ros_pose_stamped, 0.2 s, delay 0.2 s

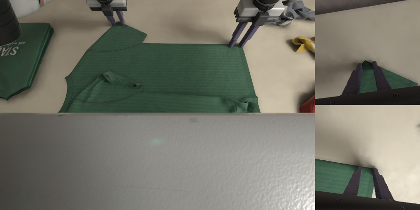R 613 -324 835, 4 0 -100, 0 -100 0, 32. L 738 174 838, 42 0 -91, 0 -100 0, 30. Base. Head 0 66. Camera 129 0 1302, 41 0 -91, 0 -100 0
right_pose: {position: {x: 0.6127, y: -0.3242, z: 0.8351}, orientation: {x: -1.000, y: -0.002, z: -0.019, w: 0.000}}
right_gripper: {position: 0.0316}
left_pose: {position: {x: 0.7378, y: 0.1740, z: 0.8380}, orientation: {x: 0.976, y: 0.000, z: 0.216, w: 0.002}}
left_gripper: {position: 0.0303}
base: {forward: 0.0000, left: 0.0000, turn_left: 0.000}
head: {pan: 0.000, tilt: 1.150}

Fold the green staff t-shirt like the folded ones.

right_pose: {position: {x: 0.6137, y: -0.3241, z: 0.8320}, orientation: {x: -1.000, y: 0.002, z: -0.015, w: -0.001}}
right_gripper: {position: 0.0258}
left_pose: {position: {x: 0.7378, y: 0.1740, z: 0.8350}, orientation: {x: 0.976, y: 0.000, z: 0.216, w: 0.002}}
left_gripper: {position: 0.0273}
base: {forward: 0.0002, left: 0.0000, turn_left: 0.000}
